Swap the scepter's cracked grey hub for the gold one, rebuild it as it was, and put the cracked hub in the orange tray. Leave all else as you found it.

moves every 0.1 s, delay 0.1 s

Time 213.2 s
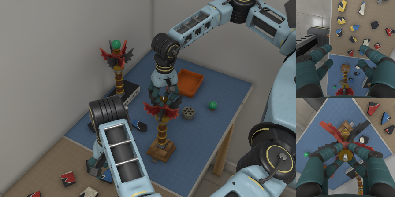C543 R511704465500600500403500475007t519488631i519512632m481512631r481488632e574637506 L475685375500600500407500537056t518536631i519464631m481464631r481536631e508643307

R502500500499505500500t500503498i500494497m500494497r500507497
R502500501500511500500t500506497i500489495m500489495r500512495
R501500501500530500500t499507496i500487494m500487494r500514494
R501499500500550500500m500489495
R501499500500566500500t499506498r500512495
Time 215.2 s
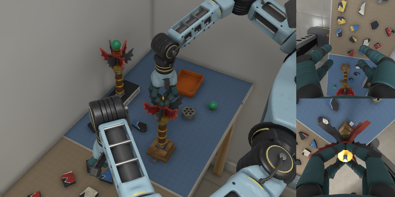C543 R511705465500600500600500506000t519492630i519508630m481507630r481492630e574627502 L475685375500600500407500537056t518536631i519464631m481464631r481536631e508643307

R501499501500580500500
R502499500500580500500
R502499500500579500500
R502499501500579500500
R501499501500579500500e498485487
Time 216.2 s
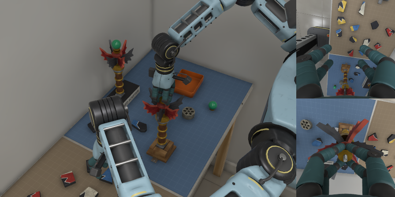C543 R511705465500600500453500412000t519492630i519508630m481507630r481492630e574616494 L475685375500600500407500537056t518536631i519464631m481464631r481536631e508643307

hold
hold
hold
hold
R501499500500499500500
R501499500500497500500t499502499i500494497m500495498r500506497
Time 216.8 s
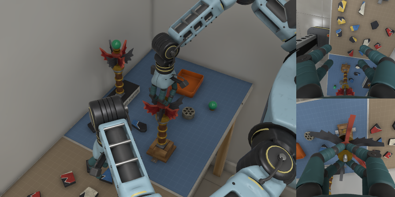C543 R511705465500600500437500423000t519492630i519508630m481507630r481492630e573615493 L475685375500600500407500537056t518536631i519464631m481464631r481536631e508643307

R501499500500495500500t499496501i500502500m500503500r500498500
R502499500500490500500t499492501i500508501m500509501r500493501
R502499500500470500500t500492501i500509501m500510501r500492500
R502499500500449500500t500493501i500508501m500509501r500493500
R502500501500433500500i500504500m500504501r500495500
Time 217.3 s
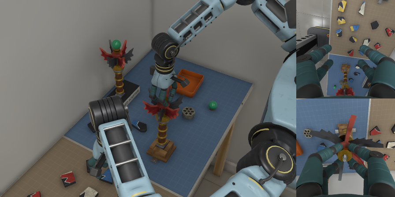C543 R511705465500600500446500416012t519485631i519514631m481513630r481486631e573615493 L475685375500600500407500537056t518536631i519464631m481464631r481536631e508643307

R501500501500425500500t500499500i500501500m500501500r500499500
R501500501500422500500t500501500m500499500
R501499500499421500500i500499500r500501500
R502499500500420500500e500513509
R502499500500420500500
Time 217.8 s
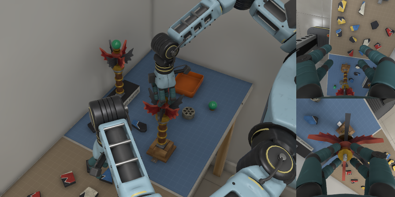C543 R511705465501600500539500408018t519483631i519517631m481517631r481483631e574622498 L475685375500600500407500537056t518536631i519464631m481464631r481536631e508643307

R502500500500420501500
R502500501500420500500
R501500501499420500500
R501500501500420500500e500511505
R501499501500420500500
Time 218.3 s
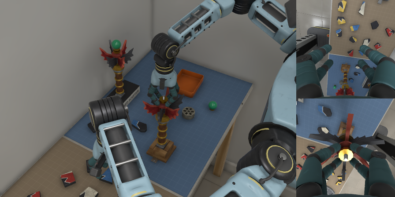C543 R511705465501600500600499492017t519483631i519516631m481517631r481483631e574627502 L475685375500600500407500537056t518536631i519464631m481464631r481536631e508643307

R502499500500420500500
R502499500500420500500
R502500500499421500500
R502500500499421500500e500508503
R502500501499420500500
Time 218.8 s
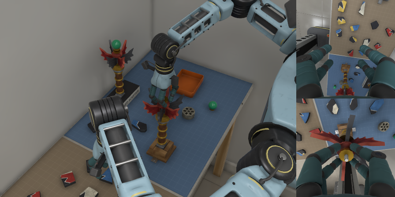C543 R511705465501600500545499589017t519483631i519516631m481517631r481483631e574632504 L475685375500600500407500537056t518536631i519464631m481464631r481536631e508643307

R501499501500420501500
R501499500500420501500
R501500500500420500500
R502500500500420500500
R502500501500420500500e500507502
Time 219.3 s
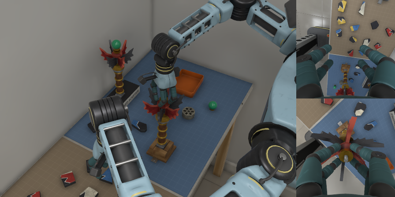C543 R511705465500600500451500587017t519483631i519516631m481517631r481483631e574634505 L475685375500600500407500537056t518536631i519464631m481464631r481536631e508643307

R502500500500420500500
R501499501500420500500
R501499500500424500500
R501499500500444500500
R502500500
